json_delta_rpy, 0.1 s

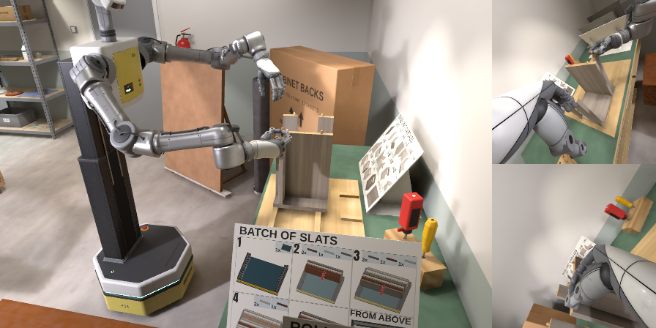R 855 -319 1057, 27 95 15, 96 -24 -17, 0, tips 18 41 122, 20 58 124, 7 49 68, -11 47 60. L 763 -25 1099, 0 0 -100, -77 64 0, 67, tips 12 -9 134, 25 -93 135, 7 -93 136, -12 -93 132. Base. Camera 976 -1449 1509, -20 87 -45, 98 20 -3

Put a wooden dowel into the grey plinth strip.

{"right": {"position": {"x": 0.9, "y": -0.3, "z": -1.4}}}
